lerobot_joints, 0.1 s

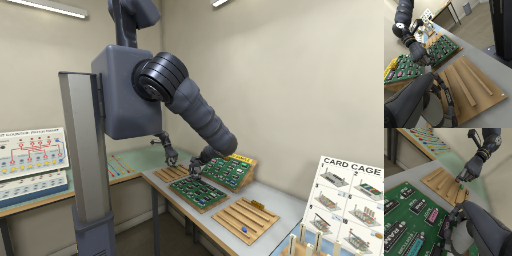R joints 47 4 -88 59 82 -38 -49, 444 119 13, 1 1 -100, -3 100 1, 11, tips 16 28 103, 18 65 104, 7 44 71, -10 40 63, -21 39 57. L joints 34 60 -70 75 117 -53 -101, 406 345 28, 0 0 -100, -1 100 0, 28, tips 16 -18 107, 16 -78 108, 6 -45 63, -10 -42 56, -22 -42 51. Torso joints 861. Base. Camera -169 -650 506, 60 78 -18, 79 -61 0
{"right_j1.pos": 47.3, "right_j2.pos": 4.2, "right_j3.pos": -88.0, "right_j4.pos": 59.0, "right_j5.pos": 81.9, "right_j6.pos": -38.1, "right_j7.pos": -48.9, "right_grip.pos": 12, "right_thumb_x.pos": 16.5, "right_thumb_y.pos": 28.3, "right_thumb_z.pos": 102.5, "right_index_x.pos": 18.2, "right_index_y.pos": 65.5, "right_index_z.pos": 103.9, "right_middle_x.pos": 6.5, "right_middle_y.pos": 43.9, "right_middle_z.pos": 70.6, "right_ring_x.pos": -10.0, "right_ring_y.pos": 39.9, "right_ring_z.pos": 62.5, "right_little_x.pos": -21.4, "right_little_y.pos": 39.2, "right_little_z.pos": 56.6, "left_j1.pos": 33.7, "left_j2.pos": 59.7, "left_j3.pos": -69.8, "left_j4.pos": 74.5, "left_j5.pos": 116.5, "left_j6.pos": -52.9, "left_j7.pos": -101.4, "left_grip.pos": 30, "left_thumb_x.pos": 16.5, "left_thumb_y.pos": -18.0, "left_thumb_z.pos": 107.0, "left_index_x.pos": 16.0, "left_index_y.pos": -77.7, "left_index_z.pos": 107.9, "left_middle_x.pos": 6.3, "left_middle_y.pos": -45.2, "left_middle_z.pos": 63.3, "left_ring_x.pos": -10.1, "left_ring_y.pos": -42.3, "left_ring_z.pos": 56.2, "left_little_x.pos": -22.1, "left_little_y.pos": -41.6, "left_little_z.pos": 51.0, "t1.pos": 860.9, "forward.pos": 0.0, "left.pos": 0.0, "turn_left.pos": 0.0}

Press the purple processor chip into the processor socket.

{"right_j1.pos": 48.8, "right_j2.pos": 5.7, "right_j3.pos": -90.3, "right_j4.pos": 62.1, "right_j5.pos": 81.5, "right_j6.pos": -37.9, "right_j7.pos": -45.6, "right_grip.pos": 23, "right_thumb_x.pos": 16.5, "right_thumb_y.pos": 19.3, "right_thumb_z.pos": 106.5, "right_index_x.pos": 16.2, "right_index_y.pos": 73.5, "right_index_z.pos": 107.9, "right_middle_x.pos": 6.6, "right_middle_y.pos": 43.9, "right_middle_z.pos": 74.6, "right_ring_x.pos": -10.1, "right_ring_y.pos": 39.9, "right_ring_z.pos": 64.9, "right_little_x.pos": -21.4, "right_little_y.pos": 39.2, "right_little_z.pos": 58.6, "left_j1.pos": 33.8, "left_j2.pos": 60.0, "left_j3.pos": -69.9, "left_j4.pos": 75.1, "left_j5.pos": 116.4, "left_j6.pos": -52.8, "left_j7.pos": -101.1, "left_grip.pos": 14, "left_thumb_x.pos": 16.4, "left_thumb_y.pos": -24.3, "left_thumb_z.pos": 105.0, "left_index_x.pos": 17.2, "left_index_y.pos": -69.2, "left_index_z.pos": 105.8, "left_middle_x.pos": 6.3, "left_middle_y.pos": -45.2, "left_middle_z.pos": 63.1, "left_ring_x.pos": -10.2, "left_ring_y.pos": -42.5, "left_ring_z.pos": 56.0, "left_little_x.pos": -21.8, "left_little_y.pos": -41.5, "left_little_z.pos": 50.8, "t1.pos": 860.3, "forward.pos": 0.0, "left.pos": 0.0, "turn_left.pos": 0.0}
